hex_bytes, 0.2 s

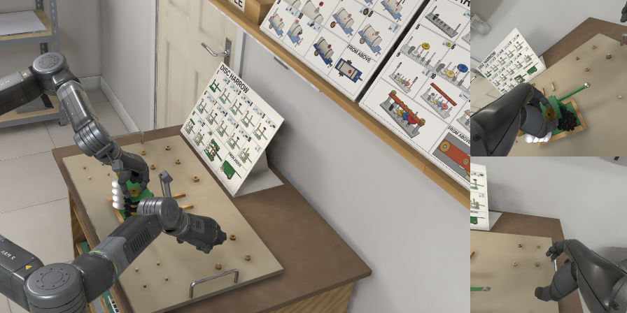R 0 995 1074, -6 91 42, 99 0 13, 69, tips 15 5 124, 24 89 125, 6 89 125, -10 41 66, -21 39 60. L -185 1005 1259, 0 100 0, -82 0 -57, 11, tips 16 -28 124, 16 -65 125, 6 -44 71, -10 -40 63, -21 -39 57. Base. Camera 1157, 5 56 82, 100 -9 0

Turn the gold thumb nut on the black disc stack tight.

80080080080080080046980080080080080080080080080080080080080080080080480180A7F67F6D52FFF7F57F47F28008008008008007F18008007F27FC7FE7F4800800800
